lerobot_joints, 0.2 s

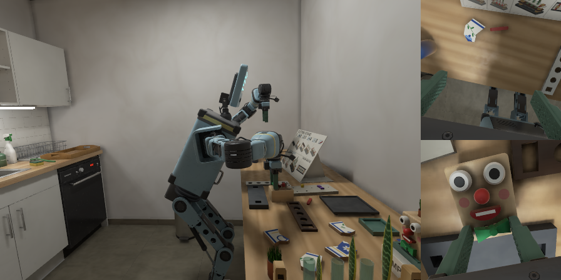R joints 125 74 -95 138 92 -90 59, 351 -303 76, 1 0 -100, 7 -100 0, 48. L joints 150 44 -76 108 126 -115 75, 378 210 354, 0 0 -100, 0 -100 0, 110. Torso joints 391. Base. Camera 187 -1363 451, -12 98 -14, 99 11 -5
{"right_j1.pos": 125.1, "right_j2.pos": 74.2, "right_j3.pos": -95.0, "right_j4.pos": 137.7, "right_j5.pos": 92.2, "right_j6.pos": -89.8, "right_j7.pos": 59.1, "right_grip.pos": 44, "left_j1.pos": 150.3, "left_j2.pos": 44.3, "left_j3.pos": -76.2, "left_j4.pos": 107.6, "left_j5.pos": 125.9, "left_j6.pos": -115.1, "left_j7.pos": 74.5, "left_grip.pos": 100, "t1.pos": 391.5, "forward.pos": 0.0, "left.pos": 0.0, "turn_left.pos": 0.0}

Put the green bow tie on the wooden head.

{"right_j1.pos": 125.8, "right_j2.pos": 74.1, "right_j3.pos": -94.2, "right_j4.pos": 137.8, "right_j5.pos": 93.5, "right_j6.pos": -90.6, "right_j7.pos": 59.3, "right_grip.pos": 51, "left_j1.pos": 150.3, "left_j2.pos": 44.3, "left_j3.pos": -76.2, "left_j4.pos": 107.6, "left_j5.pos": 125.9, "left_j6.pos": -115.1, "left_j7.pos": 74.5, "left_grip.pos": 100, "t1.pos": 391.5, "forward.pos": -0.1, "left.pos": -0.1, "turn_left.pos": 0.0}
